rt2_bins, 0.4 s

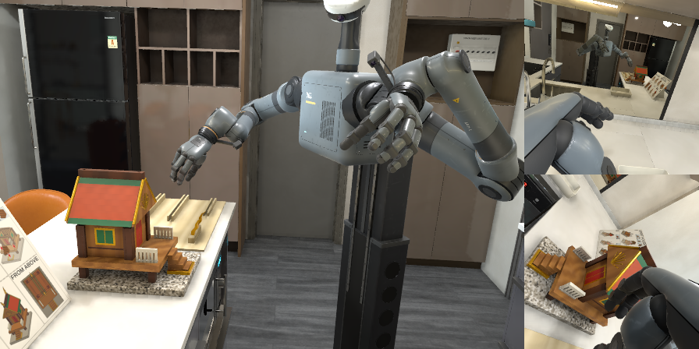R 491 -165 1139, 38 -17 -91, 68 71 15, 44, tips 16 16 124, 26 77 125, 6 77 125, -13 40 67. L 330 492 1363, 75 -3 -66, -15 -98 -13, 96, tips 17 13 122, 29 -106 123, 6 -107 125, -18 -107 121. Base. Camera 733 1045 1493, -37 -89 -27, -93 37 3

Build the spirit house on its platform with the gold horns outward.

0 106 116 70 129 125 120 138 128 128 128 128 128 128 128 128 128 128 128 128 128 128 128 128 128 128 0 128 128 128 128 128 128 128 128 128 128 128 128 128 128 128
